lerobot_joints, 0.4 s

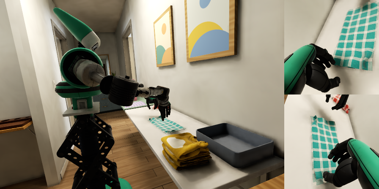R joints 55 57 -71 104 83 -46 -26, 458 -138 100, 2 2 -100, 44 90 3, 33, tips 15 23 124, 21 71 125, 4 71 125, -12 71 122, -27 73 109. L joints 54 57 -71 102 67 -42 -1, 496 163 90, 3 -2 -100, -72 70 -3, 33, tips 15 -23 124, 21 -71 125, 4 -70 125, -12 -71 121, -27 -73 109. Torso joints 330. Base. Camera 102 -948 408, 27 95 -16, 95 -29 -9
{"right_j1.pos": 54.9, "right_j2.pos": 57.3, "right_j3.pos": -70.7, "right_j4.pos": 104.3, "right_j5.pos": 82.9, "right_j6.pos": -46.1, "right_j7.pos": -26.2, "right_grip.pos": 34, "right_thumb_x.pos": 15.0, "right_thumb_y.pos": 22.8, "right_thumb_z.pos": 124.3, "right_index_x.pos": 21.2, "right_index_y.pos": 70.6, "right_index_z.pos": 125.0, "right_middle_x.pos": 4.0, "right_middle_y.pos": 70.6, "right_middle_z.pos": 125.1, "right_ring_x.pos": -12.5, "right_ring_y.pos": 70.9, "right_ring_z.pos": 121.5, "right_little_x.pos": -27.4, "right_little_y.pos": 72.8, "right_little_z.pos": 109.0, "left_j1.pos": 54.3, "left_j2.pos": 57.0, "left_j3.pos": -70.8, "left_j4.pos": 101.9, "left_j5.pos": 67.4, "left_j6.pos": -41.8, "left_j7.pos": -1.0, "left_grip.pos": 34, "left_thumb_x.pos": 15.2, "left_thumb_y.pos": -23.1, "left_thumb_z.pos": 124.3, "left_index_x.pos": 21.3, "left_index_y.pos": -70.9, "left_index_z.pos": 125.2, "left_middle_x.pos": 4.1, "left_middle_y.pos": -70.3, "left_middle_z.pos": 124.9, "left_ring_x.pos": -12.2, "left_ring_y.pos": -70.6, "left_ring_z.pos": 121.4, "left_little_x.pos": -27.4, "left_little_y.pos": -73.2, "left_little_z.pos": 109.4, "t1.pos": 329.5, "forward.pos": 0.0, "left.pos": 0.0, "turn_left.pos": 0.0}

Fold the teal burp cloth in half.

{"right_j1.pos": 55.9, "right_j2.pos": 55.9, "right_j3.pos": -70.9, "right_j4.pos": 103.8, "right_j5.pos": 85.2, "right_j6.pos": -49.7, "right_j7.pos": -30.8, "right_grip.pos": 34, "right_thumb_x.pos": 15.0, "right_thumb_y.pos": 22.9, "right_thumb_z.pos": 124.3, "right_index_x.pos": 21.2, "right_index_y.pos": 70.4, "right_index_z.pos": 125.0, "right_middle_x.pos": 4.0, "right_middle_y.pos": 70.9, "right_middle_z.pos": 125.1, "right_ring_x.pos": -12.8, "right_ring_y.pos": 70.9, "right_ring_z.pos": 121.6, "right_little_x.pos": -27.6, "right_little_y.pos": 73.1, "right_little_z.pos": 109.2, "left_j1.pos": 56.7, "left_j2.pos": 54.7, "left_j3.pos": -69.6, "left_j4.pos": 92.0, "left_j5.pos": 86.9, "left_j6.pos": -46.9, "left_j7.pos": -29.4, "left_grip.pos": 34, "left_thumb_x.pos": 15.2, "left_thumb_y.pos": -22.9, "left_thumb_z.pos": 124.3, "left_index_x.pos": 21.3, "left_index_y.pos": -70.7, "left_index_z.pos": 125.2, "left_middle_x.pos": 4.3, "left_middle_y.pos": -70.6, "left_middle_z.pos": 124.8, "left_ring_x.pos": -12.2, "left_ring_y.pos": -70.4, "left_ring_z.pos": 121.1, "left_little_x.pos": -27.7, "left_little_y.pos": -72.4, "left_little_z.pos": 109.0, "t1.pos": 329.5, "forward.pos": 0.0, "left.pos": -0.1, "turn_left.pos": 0.0}
